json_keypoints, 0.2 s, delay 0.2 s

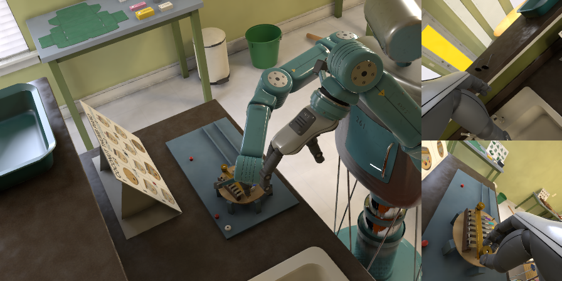R 509 -82 118, 0 -1 -100, -47 -88 1, 13, tips 14 32 125, 24 59 126, 6 59 125. L 564 240 524, 0 0 -100, -100 0 0, 96, tips 15 12 123, 21 -106 124, 4 -106 125. Base. Camera 876 701 1137, -25 -69 -68, -89 44 -13
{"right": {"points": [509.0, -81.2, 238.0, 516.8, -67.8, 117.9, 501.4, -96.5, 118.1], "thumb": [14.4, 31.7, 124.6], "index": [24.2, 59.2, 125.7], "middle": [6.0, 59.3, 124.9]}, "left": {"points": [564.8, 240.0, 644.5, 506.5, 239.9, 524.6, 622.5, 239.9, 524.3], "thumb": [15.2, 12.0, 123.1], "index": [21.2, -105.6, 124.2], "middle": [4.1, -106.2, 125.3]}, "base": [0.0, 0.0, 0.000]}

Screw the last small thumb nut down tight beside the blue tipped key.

{"right": {"points": [508.9, -81.3, 238.2, 520.4, -66.7, 118.0, 497.5, -97.6, 118.3], "thumb": [14.0, 27.9, 124.8], "index": [24.3, 61.8, 125.8], "middle": [6.0, 61.7, 125.1]}, "left": {"points": [564.2, 240.0, 644.5, 506.0, 239.8, 524.7, 622.0, 239.8, 524.4]}, "base": [-0.2, -0.1, 0.000]}
